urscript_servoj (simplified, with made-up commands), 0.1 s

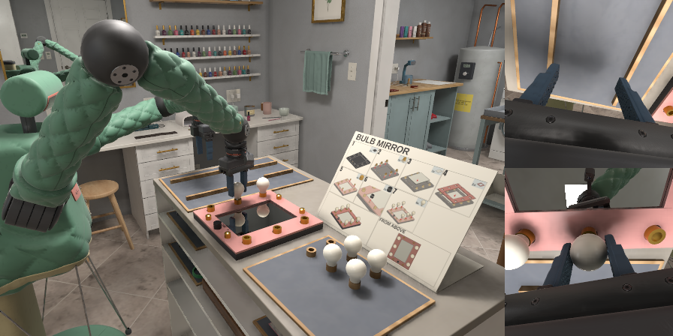R joints -28 146 27 119 130 -58 114, 654 -237 72, 0 0 -100, -93 -37 0, 43. L joints 103 32 -80 116 -73 100 -83, 610 8 132, 0 0 -100, 18 -98 0, 78. Torso joints 488. Base. Camera 308 -1269 552, 34 87 -35, 93 -37 -2
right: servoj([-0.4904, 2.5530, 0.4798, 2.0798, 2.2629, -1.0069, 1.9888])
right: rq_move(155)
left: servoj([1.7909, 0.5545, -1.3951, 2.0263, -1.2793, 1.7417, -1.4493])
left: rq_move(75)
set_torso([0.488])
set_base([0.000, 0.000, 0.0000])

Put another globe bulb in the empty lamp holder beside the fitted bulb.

right: servoj([-0.4901, 2.5591, 0.4787, 2.0813, 2.2615, -1.0085, 1.9925])
right: rq_move(120)
set_base([0.000, 0.000, -0.0001])
